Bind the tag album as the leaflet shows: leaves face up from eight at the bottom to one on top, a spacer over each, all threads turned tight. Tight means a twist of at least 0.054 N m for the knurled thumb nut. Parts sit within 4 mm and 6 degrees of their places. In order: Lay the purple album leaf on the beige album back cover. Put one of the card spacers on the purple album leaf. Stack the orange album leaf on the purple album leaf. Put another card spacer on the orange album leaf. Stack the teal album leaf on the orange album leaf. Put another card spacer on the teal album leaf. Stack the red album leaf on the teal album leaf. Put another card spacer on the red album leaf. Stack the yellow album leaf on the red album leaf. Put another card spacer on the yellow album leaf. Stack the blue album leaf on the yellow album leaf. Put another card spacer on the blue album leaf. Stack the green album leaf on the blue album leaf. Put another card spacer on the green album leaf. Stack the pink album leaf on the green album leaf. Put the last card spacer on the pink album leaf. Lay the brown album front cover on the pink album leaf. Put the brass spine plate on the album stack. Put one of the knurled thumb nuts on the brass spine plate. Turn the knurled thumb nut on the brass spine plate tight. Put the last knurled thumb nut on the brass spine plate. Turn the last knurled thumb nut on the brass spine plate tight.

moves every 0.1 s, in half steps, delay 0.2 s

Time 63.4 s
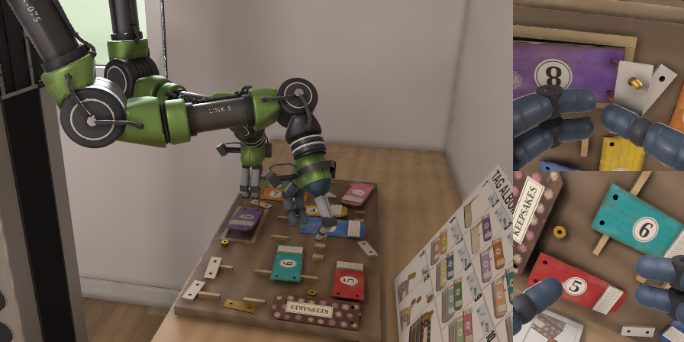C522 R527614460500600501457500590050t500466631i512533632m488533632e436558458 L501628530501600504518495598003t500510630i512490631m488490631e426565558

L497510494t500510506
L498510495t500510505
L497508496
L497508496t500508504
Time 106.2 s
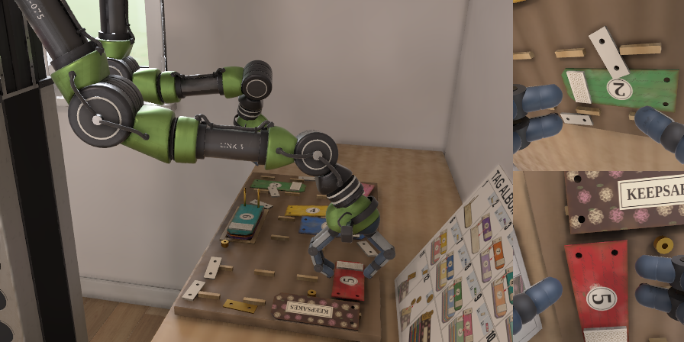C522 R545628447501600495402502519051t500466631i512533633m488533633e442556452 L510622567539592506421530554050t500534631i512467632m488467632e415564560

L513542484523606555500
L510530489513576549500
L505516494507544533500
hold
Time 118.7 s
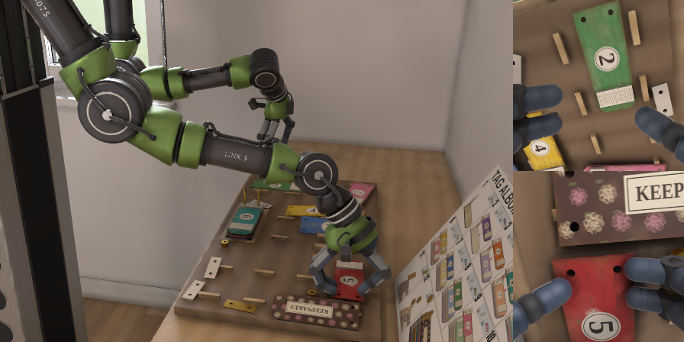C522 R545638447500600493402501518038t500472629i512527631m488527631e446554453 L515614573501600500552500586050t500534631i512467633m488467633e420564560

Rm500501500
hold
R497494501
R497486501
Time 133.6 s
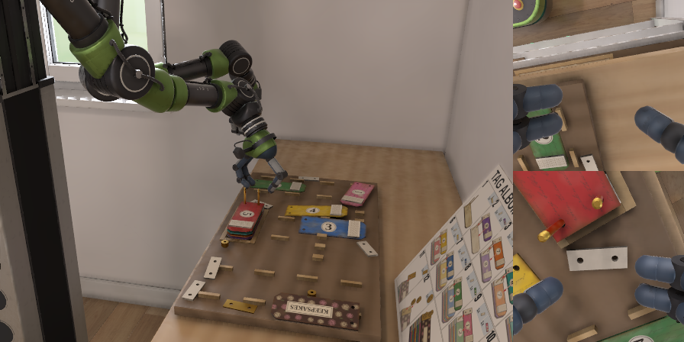C522 R505631545502600498419503559050t500466631i512533632m488533633e437548493 L494614609500600500544500590050t500534631i512467633m488467633e410563552

R500522500
R500534500505502503500
R500544500
R498546499
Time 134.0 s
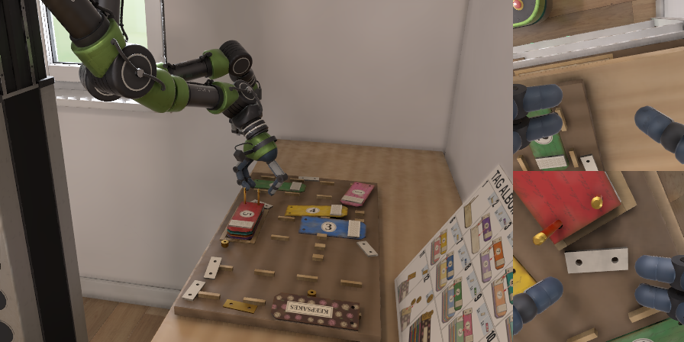C522 R505633545501600499420502560050t500466631i512533632m488533633e438547494 L494614609500600500544500590050t500534631i512467633m488467633e410563552

R498540499
R498526499
R496516498
hold
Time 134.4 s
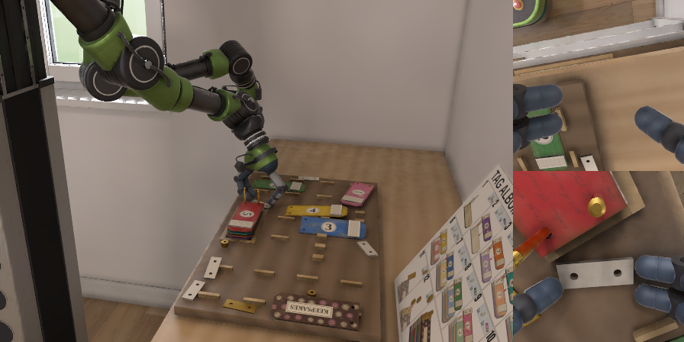C522 R505640545500600500420500560050t500466631i512533632m488533633e441544497 L494614609500600500544500590050t500534631i512467633m488467633e410563552

hold
Rt500504498i500496498m500496498
Ri500495498m500495498
Rt500504499
Rt500505499i500501500m500502500
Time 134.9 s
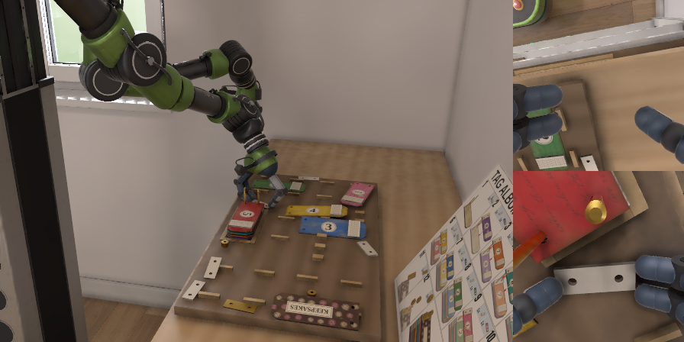C522 R505641545501600500420500560049t500467631i512533632m488532632e442542498 L494614609500600500544500590050t500534631i512467633m488467633e410563552

Rt500503499i500498499m500500499
Rt500505498i500495498m500497499
Rt500507497i500492497m500494498
hold
Ri500492498
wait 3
R498498499t500511496i500490497m500492498
R498496499t500514494i500487496m500489497
R498492499t500515493m500489496
R498488499
R498478499
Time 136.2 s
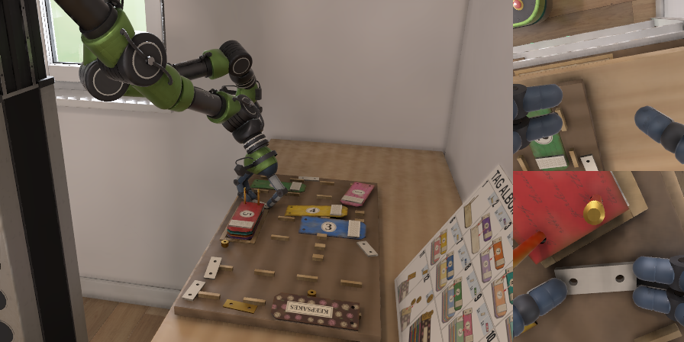C522 R505641545501600500420500560045t500469629i512531631m488531631e442542498 L494614609500600500544500590050t500534631i512467633m488467633e410563552

R497464496500496500500
R494440490500486500500
R488418480498474499500
R481408467499456497500
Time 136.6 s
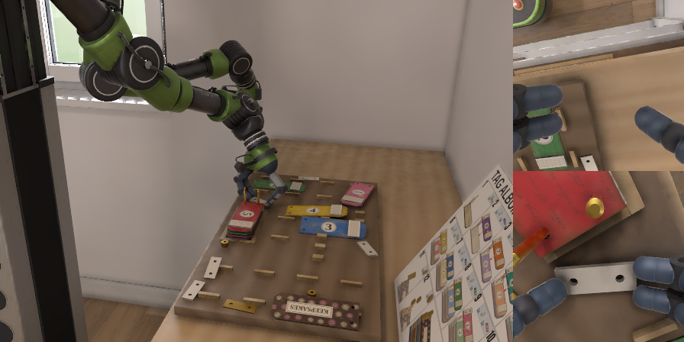C522 R505638545500600500420500560045t500469629i512531631m488531631e440544496 L494614609500600500544500590050t500534631i512467633m488467633e410563552

R473410452499440497500
R472434449499436497500
R476466456498444499500
R484490469498460499500
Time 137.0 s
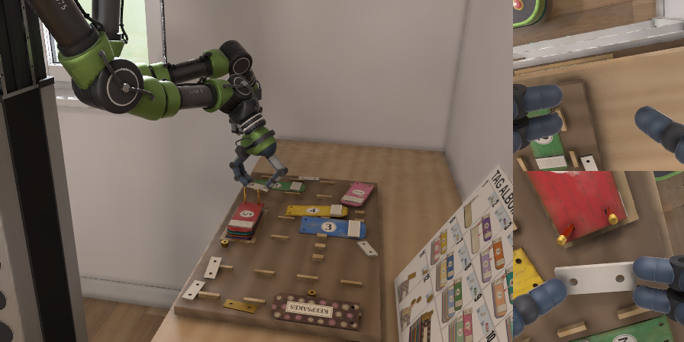C522 R503626542501600500410501543045t500469629i512531631m488531631e431554485 L494614609500600500544500590050t500534631i512467633m488467633e410563552

hold
hold
hold
hold
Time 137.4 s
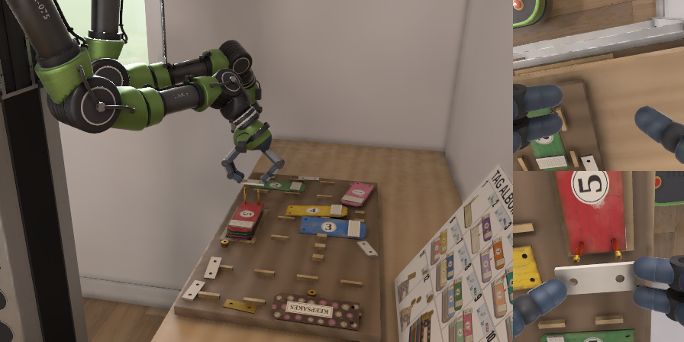C522 R500622536502600500402502519045t500469629i512531631m488531631e425559476 L494614609500600500544500590050t500534631i512467633m488467633e410563553

hold
hold
R497502494
R496504491
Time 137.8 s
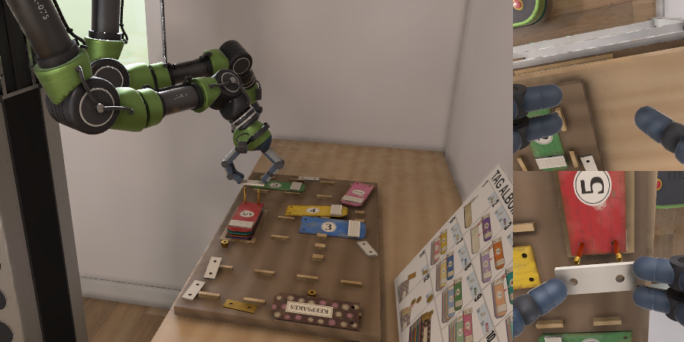C522 R500622536502600500402502518045t500469629i512531631m488531631e424559475 L494614609500600500544500590050t500534631i512467633m488467633e410563553

R495504488
R495504488499500502500
R496504491
R497506494
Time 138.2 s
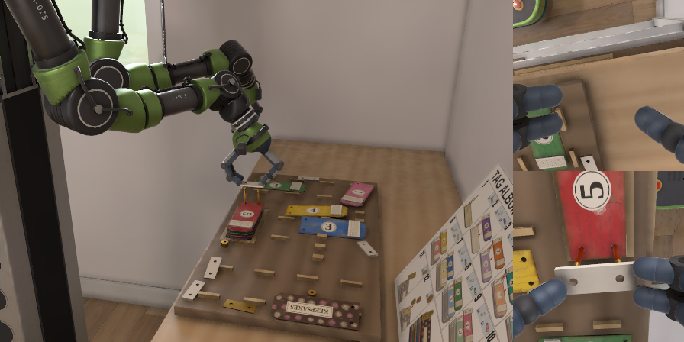C522 R500623535501600500402502518045t500469629i512531631m488531631e424559475 L494614609500600500544500590050t500534631i512467633m488467633e410563553

R497508496
R496510498
R498512499
R496512498
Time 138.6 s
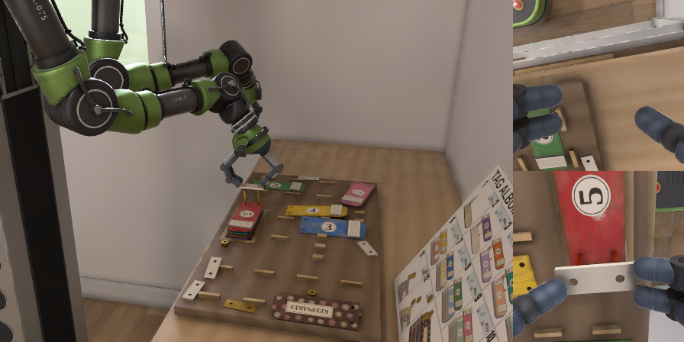C522 R499624534501600499402501518045t500470629i512531631m488531631e424559474 L494614609500600500544500590050t500534631i512467633m488467633e410563553

R496512498
R498512499
R498514499
R498514499
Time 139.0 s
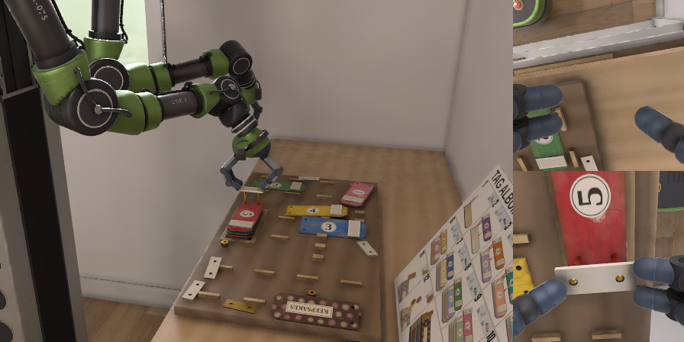C522 R499626534501600499402501518045t500470629i512531631m488531631e424559474 L494614609500600500544500590050t500534631i512467633m488467633e410563553

R498514499
R498512499
R498512499
R498512499
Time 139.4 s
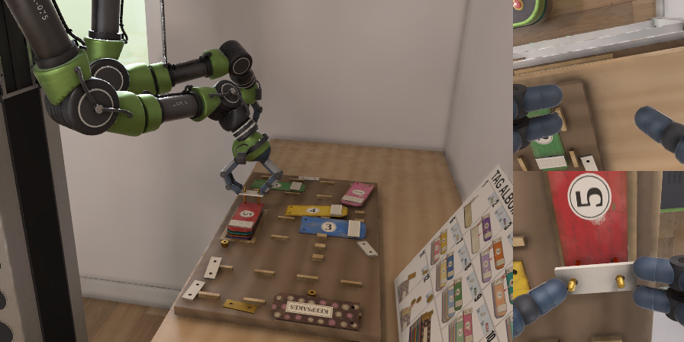C522 R499629534501600499402501518045t500470629i512531631m488531631e424559475 L494614609500600500544500590050t500534631i512467633m488467633e410563553

R496514498
R498514499
R498514499
R498512499
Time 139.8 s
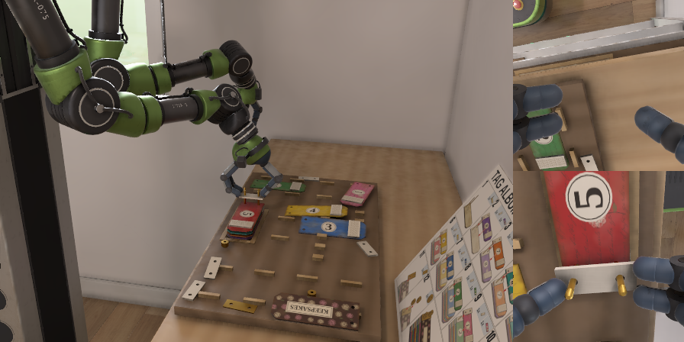C522 R499631534501600499402501518045t500470629i512531631m488531631e424559475 L494614609500600500544500590050t500534631i512467633m488467633e410563553

R497512496
R496512498
R496514498
R498514499
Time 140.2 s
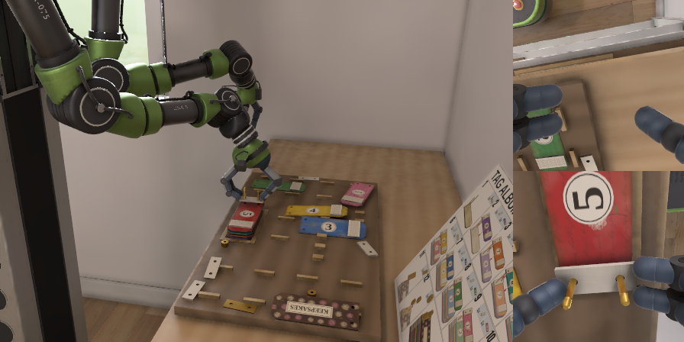C522 R499633534501600499402501518045t500470629i512531631m488531631e425559475 L494614609500600500544500590050t500534631i512467633m488467633e410563553

hold
hold
hold
hold
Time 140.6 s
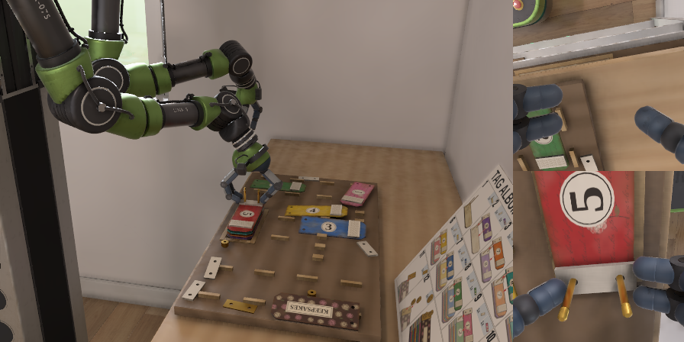C522 R499635534501600499402501518045t500470629i512531631m488531631e425559476 L494614609500600500544500590050t500534631i512467633m488467633e410563553

R498500499t500511496i500490497m500492497
R498502499t500503499i500497499m500498499
R498500499t500499500i500501500m500501500
R498498499t500497501i500503502m500503502
R498494499t500496503i500504505m500504505
R498490499m500503503
R496478498i500501501
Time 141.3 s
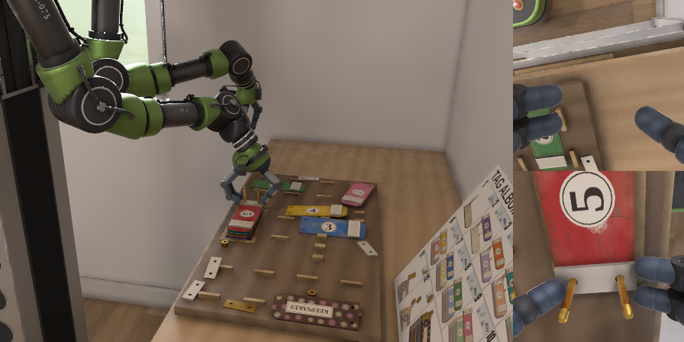C522 R499635534501600499402501518048t500468629i512533632m488533632e425559476 L494614609500600500544500590050t500534631i512467633m488467633e410563553

R496464498t500499502 L497498496
R496442495t500499501 L502498488
R497428489500506500500t500501500m500499500 L509498471500498500500
R492436469502520501500t500503499i500498500m500497500 L524498436499494497500
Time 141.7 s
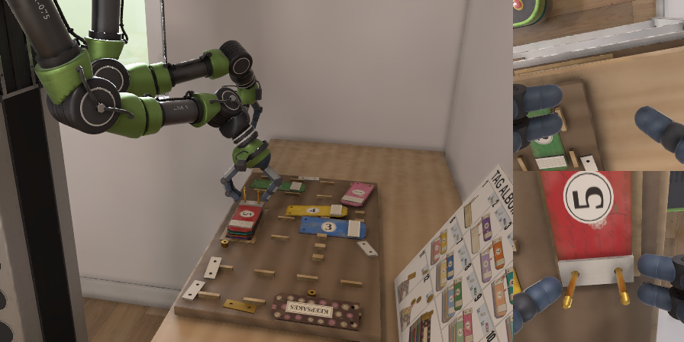C522 R499632534501600499402501518053t500465633i512535634m488535634e425559475 L494614609500600500544500590050t500534631i512467633m488467633e410563553

R484456440504540500500t500500499i500499500m500499500 L540498397499488497500
R471478395505568503500t500502499i500497499m500498499 L558500359498484495500
R463490354507592504500t500504499i500496499m500496499 L567502332498482495500
R456496326508612506500t500506498i500495498m500495498 L573512317499482493500
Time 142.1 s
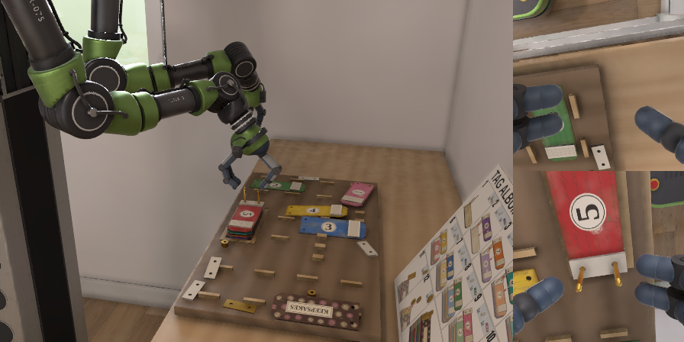C522 R498623529501600501405500530051t500466632i512534634m488534634e422560472 L499614599501600500541500591050t500534631i512467633m488467633e409563554

R452498308508624506500t500498500i500501499m500501499 L577526310499480493500
R448500301506630510500 L579546306497480494500
R448502301507630513500 L578562308497480494500
R451518314505622512500 L571568321496482495500
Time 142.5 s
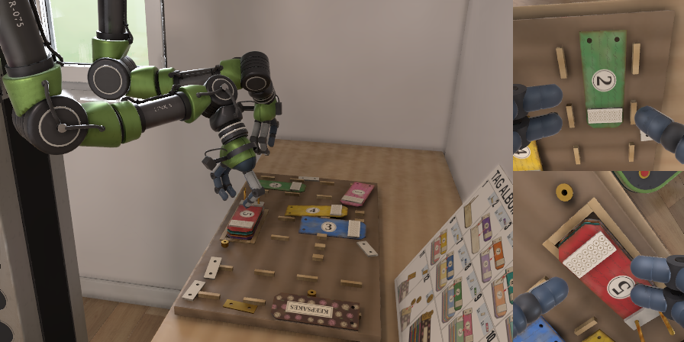C522 R492622503499600506437495577045t500469631i512531633m488531633e414563461 L510617572504600500532498595050t500534631i512467633m488467633e414564560

R456534335504610513500 L563564341496484495500
R464542375503584511500 L546550377496488495500
R475540415501558507500 L531534415497492496500
R484528453500532504500 L515518454
